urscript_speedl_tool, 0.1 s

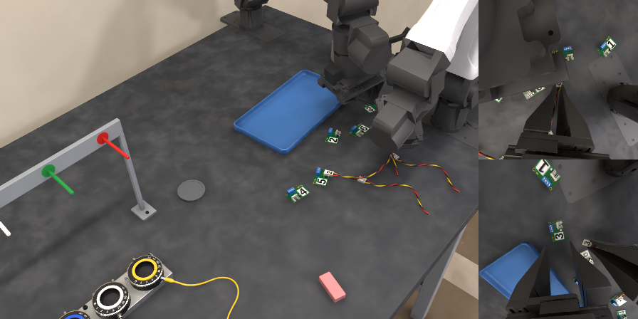R 241 609 817, 15 99 7, 46 -1 -89, 38. L 260 616 760, -3 87 50, 100 0 5, 9. Camera 652, -3 69 72, 100 5 0

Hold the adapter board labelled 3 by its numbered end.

speedl(in_tool([0.001, 0.005, 0.000, -0.01, 0.01, 0.02]), a=5) # right
rq_move(127) # right
speedl(in_tool([0.000, 0.000, 0.000, 0.00, 0.00, 0.00]), a=5) # left
rq_move(255) # left
